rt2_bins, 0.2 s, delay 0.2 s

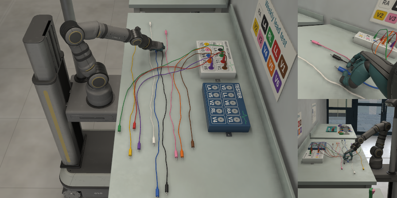R 349 226 859, -1 49 -87, 100 1 -1, 5, tips 15 27 89, 15 52 91, 5 37 62. Base. Camera 333 -1155 1917, -1 69 -72, 100 1 -1

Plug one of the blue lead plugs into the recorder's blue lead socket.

0 128 128 127 128 128 128 254 128 128 128 128 126 128 128 128 128 128 128 128
